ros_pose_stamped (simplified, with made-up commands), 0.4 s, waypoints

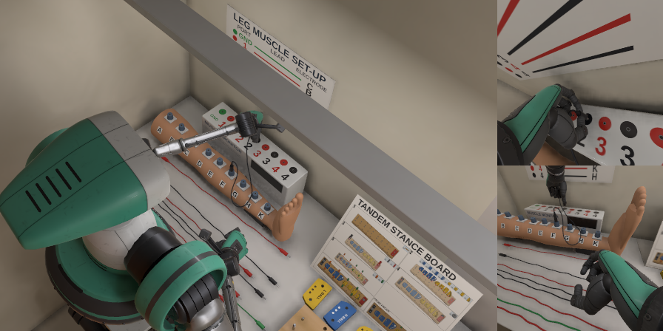R 296 -19 924, 0 58 -82, 100 0 0, 11, tips 17 28 106, 17 66 108, 7 44 74, -10 40 66, -21 39 60. L 633 171 974, 10 -3 -99, -78 -62 -6, 1, tips 17 -34 107, 20 -56 109, 7 -45 63, -10 -43 56, -22 -42 51. Base. Camera -256 -584 2420, 44 38 -81, 71 -70 6
right_pose: {position: {x: 0.2956, y: -0.0194, z: 0.9242}, orientation: {x: -0.674, y: -0.674, z: -0.213, w: 0.214}}
right_gripper: {position: 0.0114}
right_thumb: {thumb_x: 0.0171, thumb_y: 0.0283, thumb_z: 0.1060}
right_index: {index_x: 0.0174, index_y: 0.0658, index_z: 0.1079}
right_middle: {middle_x: 0.0066, middle_y: 0.0435, middle_z: 0.0737}
right_ring: {ring_x: -0.0098, ring_y: 0.0399, ring_z: 0.0659}
right_little: {little_x: -0.0211, little_y: 0.0388, little_z: 0.0595}
left_pose: {position: {x: 0.6330, y: 0.1709, z: 0.9744}, orientation: {x: -0.900, y: 0.433, z: -0.052, w: 0.009}}
left_gripper: {position: 0.0010}
left_thumb: {thumb_x: 0.0174, thumb_y: -0.0345, thumb_z: 0.1067}
left_index: {index_x: 0.0203, index_y: -0.0555, index_z: 0.1091}
left_middle: {middle_x: 0.0067, middle_y: -0.0454, middle_z: 0.0626}
left_ring: {ring_x: -0.0103, ring_y: -0.0434, ring_z: 0.0560}
left_little: {little_x: -0.0220, little_y: -0.0418, little_z: 0.0509}
base: {forward: 0.0000, left: 0.0000, turn_left: 0.000}

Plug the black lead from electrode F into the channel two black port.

right_pose: {position: {x: 0.2954, y: -0.0194, z: 0.9242}, orientation: {x: -0.674, y: -0.674, z: -0.213, w: 0.214}}
right_gripper: {position: 0.0115}
right_thumb: {thumb_x: 0.0170, thumb_y: 0.0282, thumb_z: 0.1060}
right_index: {index_x: 0.0169, index_y: 0.0664, index_z: 0.1076}
right_middle: {middle_x: 0.0066, middle_y: 0.0444, middle_z: 0.0731}
right_ring: {ring_x: -0.0098, ring_y: 0.0400, ring_z: 0.0661}
right_little: {little_x: -0.0210, little_y: 0.0394, little_z: 0.0587}
left_pose: {position: {x: 0.6334, y: 0.1723, z: 0.9672}, orientation: {x: -0.900, y: 0.433, z: -0.052, w: 0.009}}
left_gripper: {position: 0.0000}
left_thumb: {thumb_x: 0.0183, thumb_y: -0.0474, thumb_z: 0.0998}
left_index: {index_x: 0.0209, index_y: -0.0426, index_z: 0.1010}
left_middle: {middle_x: 0.0067, middle_y: -0.0454, middle_z: 0.0628}
left_ring: {ring_x: -0.0107, ring_y: -0.0428, ring_z: 0.0554}
left_little: {little_x: -0.0215, little_y: -0.0417, little_z: 0.0510}
base: {forward: -0.0001, left: 0.0000, turn_left: 0.000}
